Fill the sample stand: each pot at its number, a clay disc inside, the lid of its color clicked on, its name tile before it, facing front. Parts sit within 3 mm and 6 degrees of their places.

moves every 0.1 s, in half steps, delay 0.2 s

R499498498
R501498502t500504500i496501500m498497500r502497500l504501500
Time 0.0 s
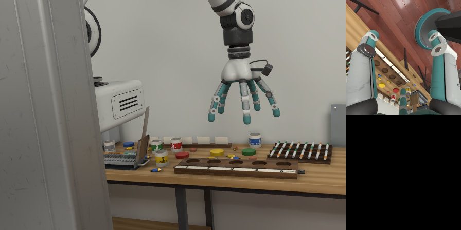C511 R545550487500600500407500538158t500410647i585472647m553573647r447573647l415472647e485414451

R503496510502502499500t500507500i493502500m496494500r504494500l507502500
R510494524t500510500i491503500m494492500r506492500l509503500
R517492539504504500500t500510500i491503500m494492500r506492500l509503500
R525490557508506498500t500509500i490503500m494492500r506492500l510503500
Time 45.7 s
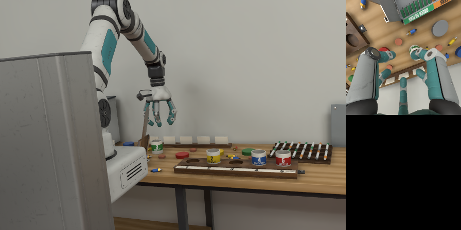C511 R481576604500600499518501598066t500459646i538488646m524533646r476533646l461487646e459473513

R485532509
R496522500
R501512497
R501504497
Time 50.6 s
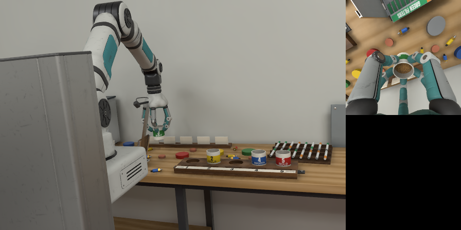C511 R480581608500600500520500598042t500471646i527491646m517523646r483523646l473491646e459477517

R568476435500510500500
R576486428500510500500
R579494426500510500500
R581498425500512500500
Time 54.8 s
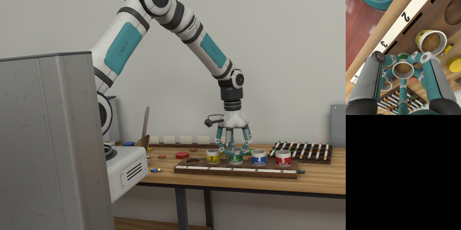C511 R548595545500600501552499585042t500471646i527491646m517523645r483523646l472491646e488470491

Rt500500499i500501500m500500501r500501500l500501500
Rt500499500i501500500m501500500l499500500
Rm500500499r499500500
Rt500499500i501500500m500500499l499500500
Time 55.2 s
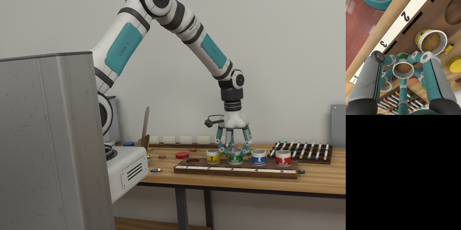C511 R548596545500600500552500585044t500470646i528490646m518524646r482524646l472490646e488470491

Rt500497500i502499500m501502500r498502500l498499500
Rt500501500i499501500m499500500r501499500l502501499
R498502497t500508498i489504496m494492497r507492496l511504496
R495506496498498501500t500515494i481507491m489485492r512484491l520507491
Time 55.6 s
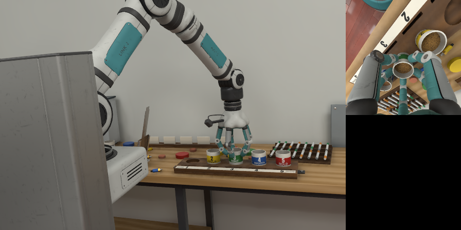C511 R548596545500600500552500585047t500468646i530490646m518525646r481525646l470490647e488470491

R496506498t500515494i479507490m487482490r513482490l522507490
Rt500511495i483505492m490486492r510486492l517505492
R498506497t500504499i494502498m496495498r504495498l506502498
Rt500499500i501500500m501501500r500501500l499500500
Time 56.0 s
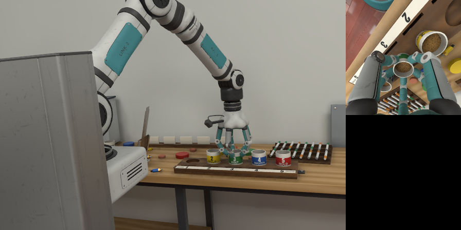C511 R548596545500600500552500586042t500471645i527491645m517524645r483524645l472491645e488470492

R499498498500500500500t500499500r499501500l499500500
Rt500499500i501499500m501501500r499501500l499500500
Rt500499500i501499500m501501500l499500500
Rt500497500i503499500m502502500r498502500l497499500
Rt500496500i504499500m502503500r498503500l496499500
hold
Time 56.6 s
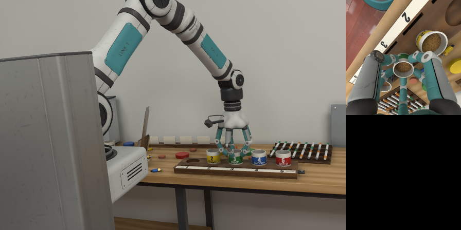C511 R548596545500600500552500586047t500469646i530490646m518526645r482526645l470490646e488470492

Rt500498501i502499501m501502501r499502501l499500501
R498500497t500503501i497501501m499498501r501498501l503501501
R498502497501502502500i497501501
R501502497t500505500i496501500m498497500r502497500l505502500
R501502497t500502500m499499500r501499500l502501500
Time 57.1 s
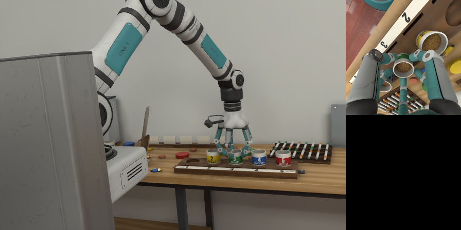C511 R548596544500600500552500586054t500466647i533489646m520528646r480528646l467489647e488470492

R499500498t500495500i504499500m502503500r498503500l495498500
Rt500493500i505498500m503504500r497504500l494498500
hold
Rt500498500
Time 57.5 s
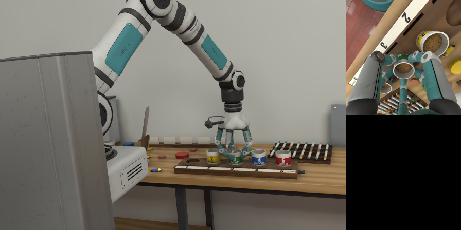C511 R548597544499600500552500585049t500468647i530490647m519526646r481526646l470490647e488470492

Ri502500500
hold
Ri502500500
hold
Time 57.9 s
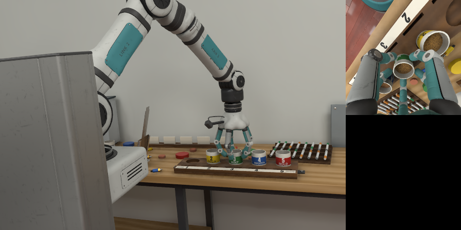C511 R548597544499600500552500585058t500463647i534489646m522530646r478530646l465489647e488470492

hold
R499492498
R497482499
R496464500
R490450503500498500500t500498500i501499500m501501500r499501500l498499500
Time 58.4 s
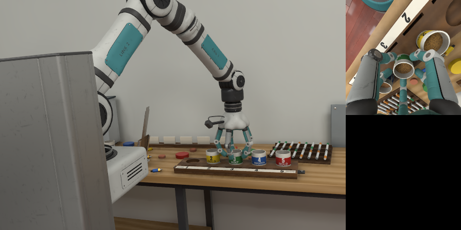C511 R548596544499600500552500585058t500463647i535489646m522530646r478530646l465489647e488470492

R477442516502496499500t500496500i503499500m502503500r498503500l496499500
R460442531500496500500
R442446547500494500500
R429454557500494500500
